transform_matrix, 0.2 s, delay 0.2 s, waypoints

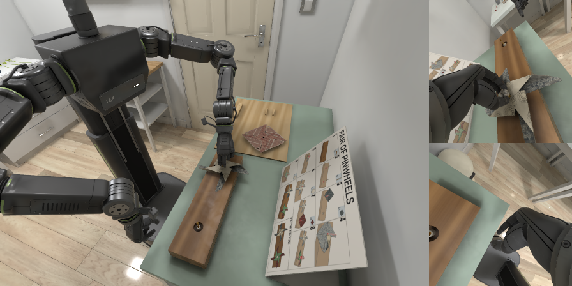R 440 -260 840, 0 60 -80, 1 -80 -60, 8, tips 12 25 104, 13 53 106, 5 37 62, -8 34 55, -18 33 50. L 491 67 857, 0 0 -100, -52 85 0, 11, tips 13 -27 104, 20 -50 106, 5 -50 106, -9 -36 47, -19 -35 43. Base. Camera 782 -376 1438, -43 60 -67, 84 54 -6
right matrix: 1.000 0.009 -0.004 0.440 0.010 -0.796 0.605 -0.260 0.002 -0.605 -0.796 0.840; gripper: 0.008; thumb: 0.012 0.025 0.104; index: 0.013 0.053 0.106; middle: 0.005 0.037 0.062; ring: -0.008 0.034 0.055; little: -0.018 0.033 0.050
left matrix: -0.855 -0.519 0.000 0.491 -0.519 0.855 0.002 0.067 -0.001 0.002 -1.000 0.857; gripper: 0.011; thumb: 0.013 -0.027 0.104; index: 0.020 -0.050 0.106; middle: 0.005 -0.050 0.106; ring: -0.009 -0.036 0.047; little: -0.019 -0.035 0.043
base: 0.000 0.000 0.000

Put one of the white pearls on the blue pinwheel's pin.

right matrix: 1.000 0.009 -0.005 0.439 0.010 -0.797 0.604 -0.259 0.002 -0.604 -0.797 0.839; thumb: 0.012 0.025 0.105; index: 0.012 0.054 0.106; middle: 0.006 0.036 0.063
left matrix: -0.850 -0.527 0.004 0.491 -0.527 0.850 -0.006 0.067 0.000 -0.007 -1.000 0.849; gripper: 0.000; thumb: 0.014 -0.034 0.102; index: 0.020 -0.046 0.104; middle: 0.005 -0.046 0.104; ring: -0.009 -0.036 0.048; little: -0.018 -0.035 0.043
